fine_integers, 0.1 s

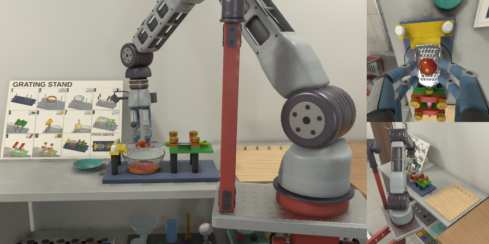R 567 470 964, -6 -7 -100, 98 17 -7, 43, tips 19 -30 146, 18 29 147, -18 29 147, -18 -29 147. Base. Camera -589 170 1281, 96 14 -22, 15 -99 0
56696,47030,96449,-20186,-23944,1432,4330,1862,-2987,14638,1842,2944,14667,-1842,2934,14655,-1842,-2928,14658,0,0,0

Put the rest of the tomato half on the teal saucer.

57232,47110,95907,-19853,-23391,2385,4967,1862,-3263,14634,1842,3287,14673,-1842,3279,14646,-1842,-3274,14654,-1,-4,-1
